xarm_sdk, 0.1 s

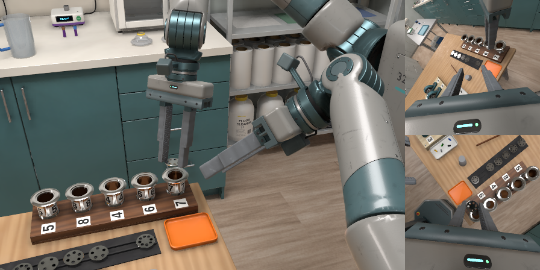R 540 -241 139, 23 21 -95, 57 -82 -5, 37. L 519 -89 210, 60 -44 -66, -78 -49 -38, 54. Camera 803 416 632, -38 -76 -53, -89 45 0
right.set_servo_cartesian([540.3, -241.4, 139.2, -177.1, -18.1, 34.0])
right.set_gripper_position(247)
left.set_servo_cartesian([519.1, -89.2, 209.9, -150.1, -39.9, -78.0])
left.set_gripper_position(361)

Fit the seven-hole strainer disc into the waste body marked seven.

right.set_servo_cartesian([508.7, -284.0, 119.7, -179.6, -8.9, 35.6])
right.set_gripper_position(232)
left.set_servo_cartesian([517.8, -75.6, 206.0, -150.2, -39.7, -77.9])
